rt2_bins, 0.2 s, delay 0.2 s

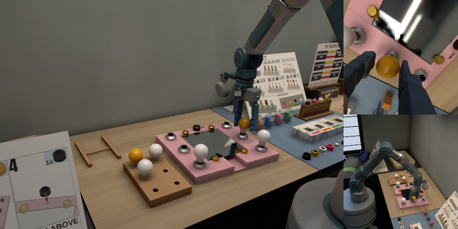R 562 -72 80, 0 0 -100, 94 34 0, 54. Base. Camera -196 572 514, 83 -40 -39, -42 -91 4

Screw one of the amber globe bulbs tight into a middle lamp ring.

0 120 132 128 128 127 219 103 128 128 128
